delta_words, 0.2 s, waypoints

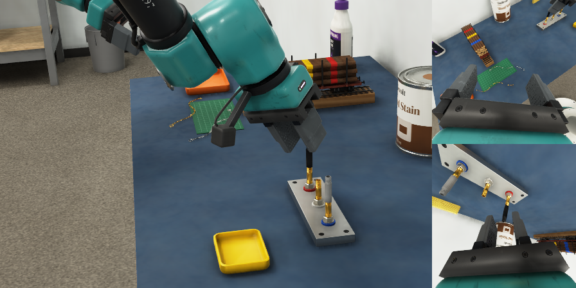R 94 381 911, 44 88 15, -72 25 65, 32. L -136 298 1251, 81 49 -32, -49 28 -83, 94. Camera 475, -2 39 92, 100 6 0

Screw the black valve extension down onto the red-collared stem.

R right 4 away 2 tipnear 9 ccw 11 tipleft 7
